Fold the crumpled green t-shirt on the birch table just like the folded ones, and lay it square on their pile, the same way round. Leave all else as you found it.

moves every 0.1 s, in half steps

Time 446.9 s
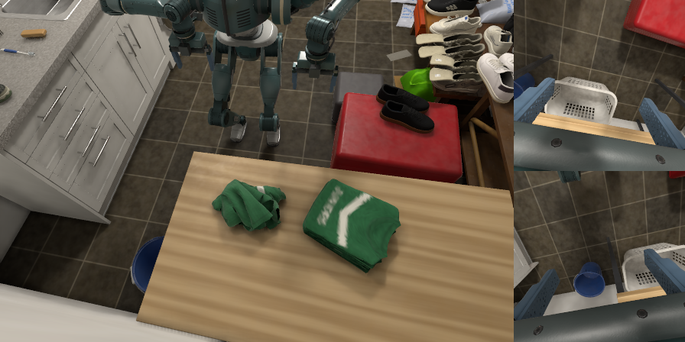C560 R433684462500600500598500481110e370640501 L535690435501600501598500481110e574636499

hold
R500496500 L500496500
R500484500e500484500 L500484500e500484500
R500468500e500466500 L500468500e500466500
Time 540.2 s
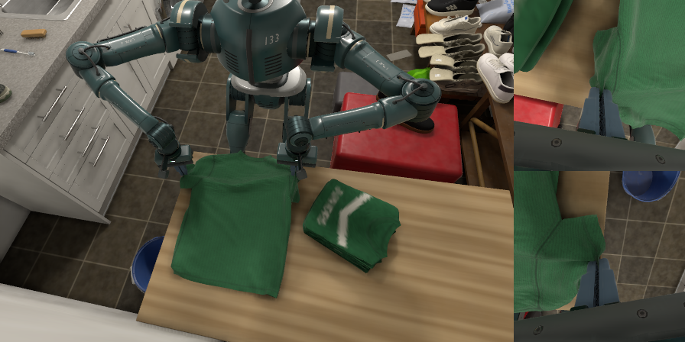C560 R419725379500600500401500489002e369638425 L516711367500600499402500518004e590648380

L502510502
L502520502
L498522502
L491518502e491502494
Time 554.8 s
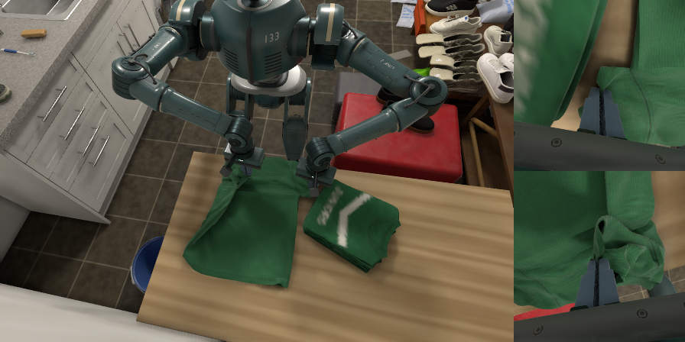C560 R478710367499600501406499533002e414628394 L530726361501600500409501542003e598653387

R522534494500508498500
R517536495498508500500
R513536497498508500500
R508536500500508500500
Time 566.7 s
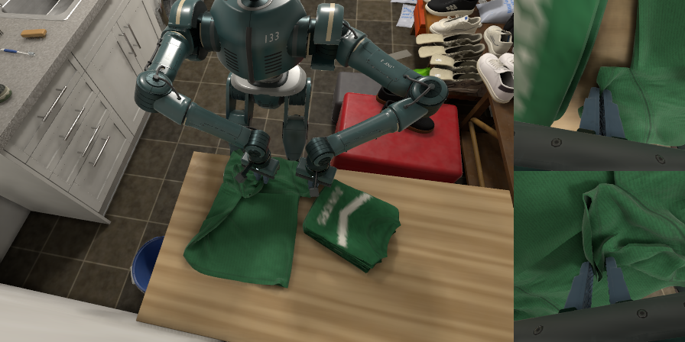C560 R488725368500600500411499546018e424637390 L530726361501600500409501542003e598653387

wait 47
R500500500500500500491
R500500500500500500491
R500500500500500500491
hold
hold
R498500500500500500494
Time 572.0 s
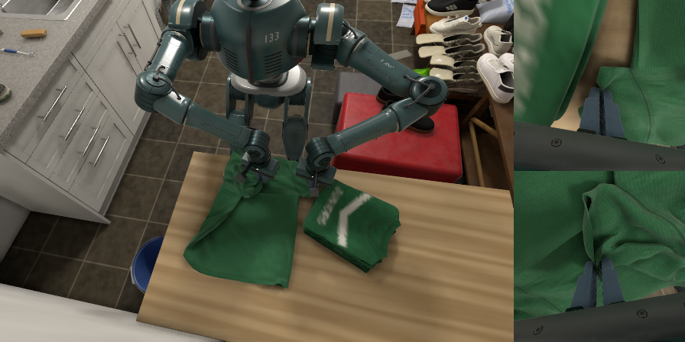C560 R488725368500600500411499546009e424637390 L530726361501600500409501542003e598653387

hold
R500500500500500500505
R500500500500500500495
hold
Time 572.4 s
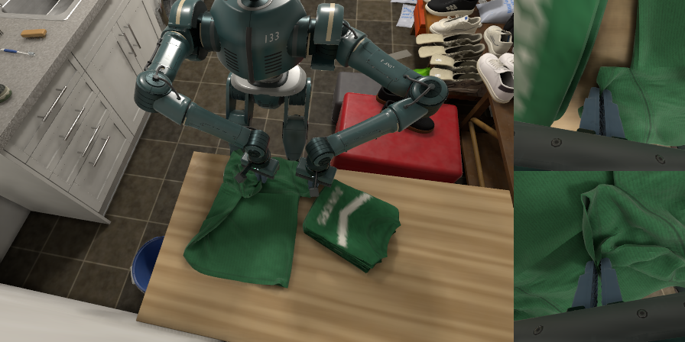C560 R487725368500600501411499546003e424637390 L530726361501600500409501542003e598653387

hold
hold
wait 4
R502492502500498500500
R501482506500494500500
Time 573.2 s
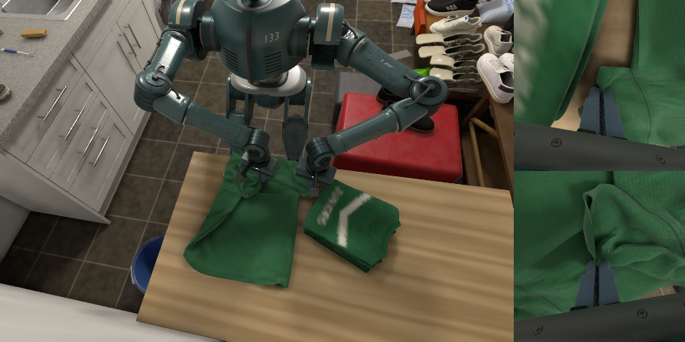C560 R488724369500600500411499545002e424637390 L530726361501600500409501542003e598653387

R502478509498492500500
R502480511498492500500
R502480509500492500500
R502482509502492500500
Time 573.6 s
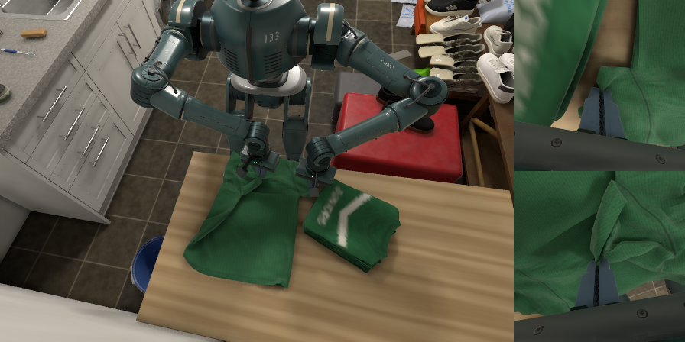C560 R488719371500600500408500539002e423633391 L530726361501600500409501542003e598653387

R504492511500494500500
R507502514
R511506515
R511506517
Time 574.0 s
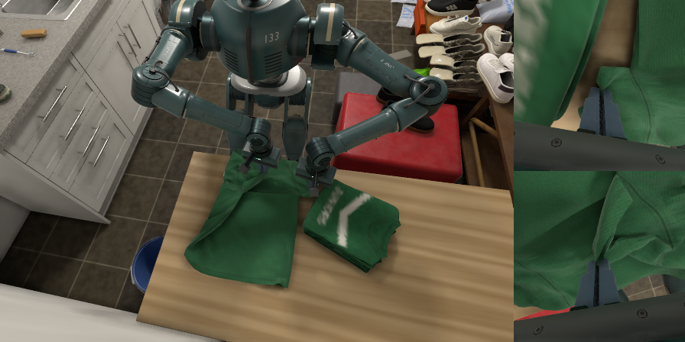C560 R490719374500600500407500538002e424633391 L530726361501600500409501542003e598653387

R511506517
R509508514
R509510508500502500500
R505512503
